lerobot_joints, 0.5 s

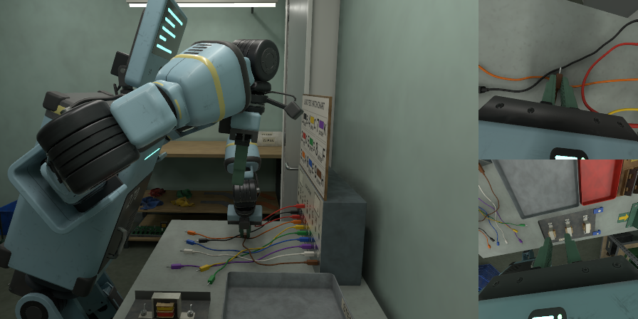R joints 148 61 -95 104 -60 116 -131, 396 -344 349, -12 1 -99, -1 -100 0, 25. L joints 139 1 -146 109 104 -62 174, 417 176 19, 2 49 -87, 100 -5 0, 11. Torso joints 441. Base. Camera 399 -987 508, 0 98 -19, 100 0 0
{"right_j1.pos": 148.2, "right_j2.pos": 61.3, "right_j3.pos": -94.6, "right_j4.pos": 103.7, "right_j5.pos": -60.5, "right_j6.pos": 115.7, "right_j7.pos": -130.8, "right_grip.pos": 23, "left_j1.pos": 139.2, "left_j2.pos": 1.5, "left_j3.pos": -146.1, "left_j4.pos": 109.0, "left_j5.pos": 104.2, "left_j6.pos": -61.7, "left_j7.pos": 173.6, "left_grip.pos": 10, "t1.pos": 441.0, "forward.pos": 0.0, "left.pos": 0.0, "turn_left.pos": 0.0}

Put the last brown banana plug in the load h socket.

{"right_j1.pos": 148.2, "right_j2.pos": 61.3, "right_j3.pos": -94.6, "right_j4.pos": 103.8, "right_j5.pos": -60.5, "right_j6.pos": 115.7, "right_j7.pos": -130.8, "right_grip.pos": 22, "left_j1.pos": 143.2, "left_j2.pos": 8.7, "left_j3.pos": -138.2, "left_j4.pos": 112.2, "left_j5.pos": 105.3, "left_j6.pos": -71.4, "left_j7.pos": 170.9, "left_grip.pos": 0, "t1.pos": 441.3, "forward.pos": -0.1, "left.pos": 0.0, "turn_left.pos": 0.0}
